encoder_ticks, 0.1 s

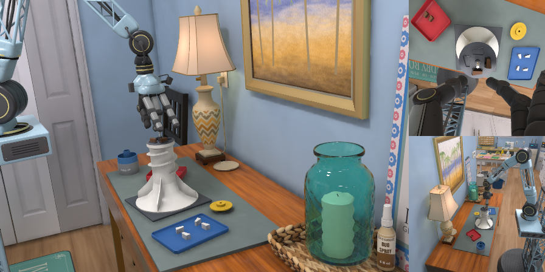R joints 24 13 0 127 -1 40 62, 500 -225 1076, 0 0 -100, 8 -100 0, 36, tips 0 -31 176, 30 122 159, 0 29 178, -30 122 159. Torso joints 562. Camera -22 -1596 1414, 45 85 -26, 87 -49 -8
2322,2193,2045,3494,2032,2500,2755,36,0,-31,176,30,122,159,0,29,178,-30,122,159,562

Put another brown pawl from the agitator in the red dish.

2322,2195,2045,3494,2031,2497,2755,36,0,-31,176,30,125,156,0,29,178,-30,126,156,562
